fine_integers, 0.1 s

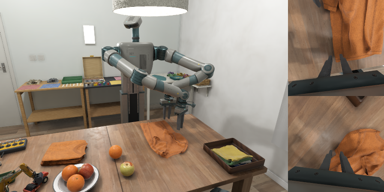R 532 214 66, 2 -4 -100, 56 -82 4, 32. L 322 200 56, 0 -4 -100, 0 -100 4, 31. Base. Camera 1590 -399 712, -91 28 -32, 30 96 0
53212,21433,6566,29615,9155,163,3188,32242,20024,5552,31015,-26,-4,3146,0,0,0

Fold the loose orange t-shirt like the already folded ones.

53201,21442,4342,29536,9338,218,3188,32225,20014,3864,31026,-36,11,3146,4,1,0
